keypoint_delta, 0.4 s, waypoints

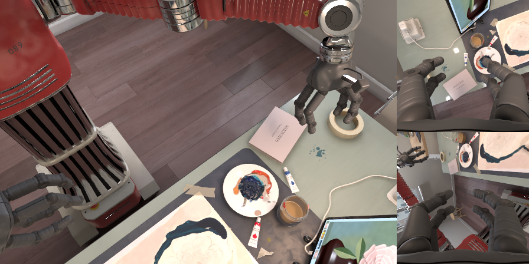R -229 479 144, 60 64 47, -51 76 -40, 36, tips 18 -26 146, 18 26 146, -18 26 146, -18 -26 146. L 285 561 363, 12 91 -39, -96 0 -29, 72, tips 18 44 147, 18 -44 147, -18 -44 147, -18 44 147. Camera 1603, -1 86 51, 100 1 0

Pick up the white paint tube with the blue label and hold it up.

R502605499498503498502496502t500499500i500500500m500500500r500500500 L504605499493500501502501503t500500500i500500499m500500499r500500499
